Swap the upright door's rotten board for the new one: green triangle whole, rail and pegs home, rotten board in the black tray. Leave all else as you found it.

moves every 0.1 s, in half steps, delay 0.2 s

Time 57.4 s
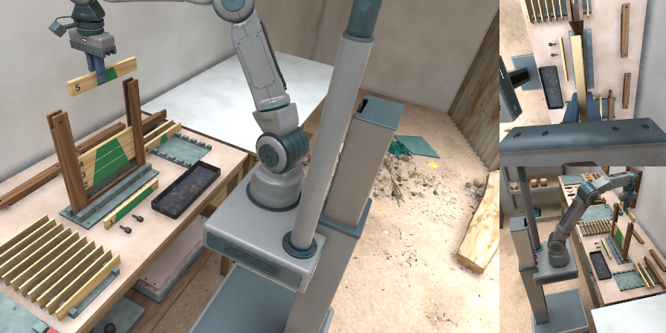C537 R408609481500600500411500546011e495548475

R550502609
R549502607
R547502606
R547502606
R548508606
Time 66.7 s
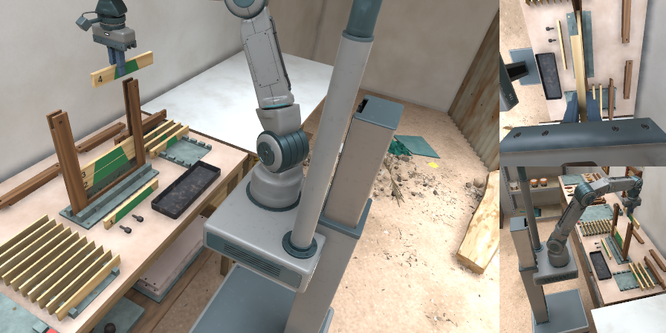C537 R417609496500600500411500546011e503545478

R564504595
R565514594
R562528592
R556552581
R547574570
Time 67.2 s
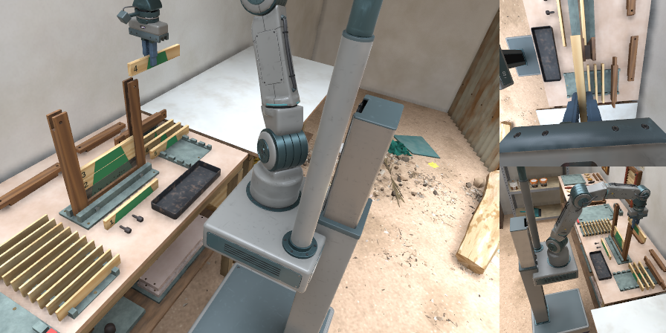C537 R436611524500600500411500546011e513544482

R533592551e507518540
R521602532
R510612515
R503614503
R500614500
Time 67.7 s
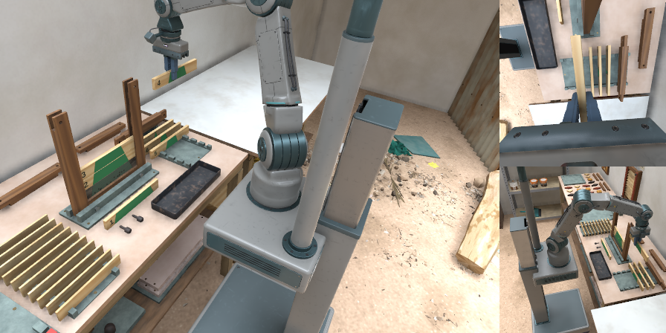C537 R446634538500600500411500546011e515548492

R500614500
R500614500
R499614498500500500500
R500614500
R500614500
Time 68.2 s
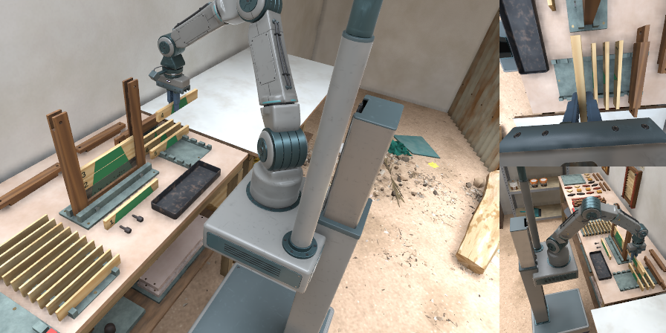C537 R446661538500600500411500546011e510555500

R500612500
R499606498
R500584500
R500558500
R500540500
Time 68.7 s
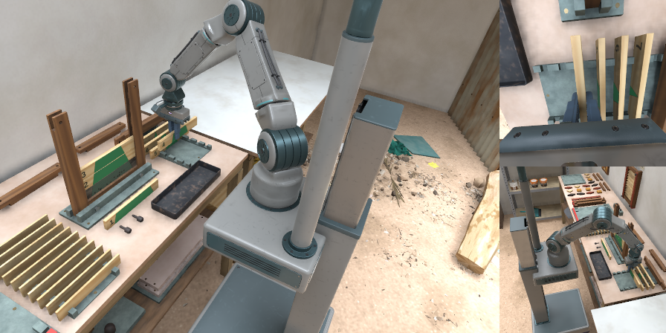C537 R446694538500600500411500546011e498571513

R500532500
R500518500
hold
hold
R500500500500500500515
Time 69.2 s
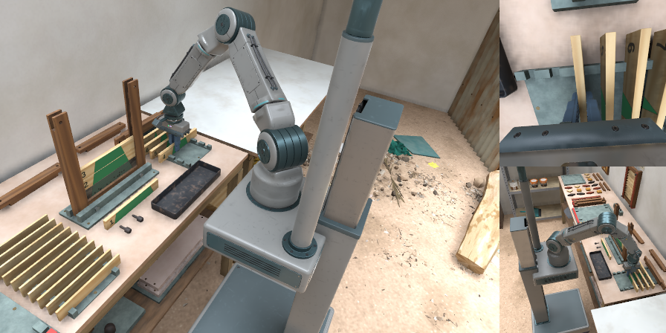C537 R446702538500600500411500546012e495575514

hold
hold
hold
R500480500
R500446500
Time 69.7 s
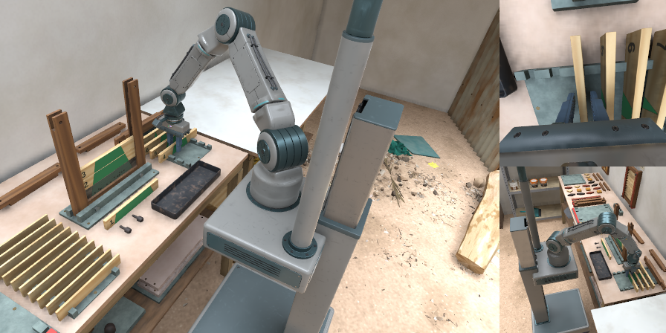C537 R446702538500600500411500546027e495575514

R503418490
R509408473
R514416447
R520432419
R518446400
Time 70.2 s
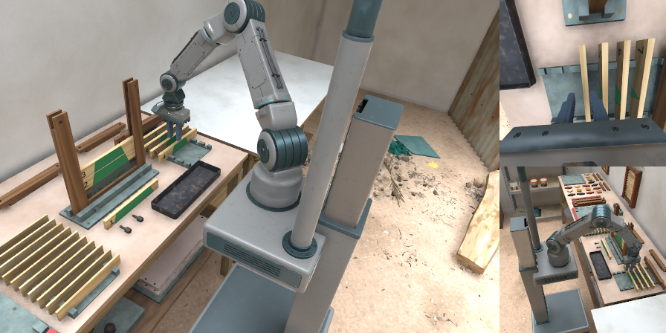C537 R448684532500600500411500546027e503562506

R512452394
R499454395499500498510
R485456396
R470458398
R458460399498500501500
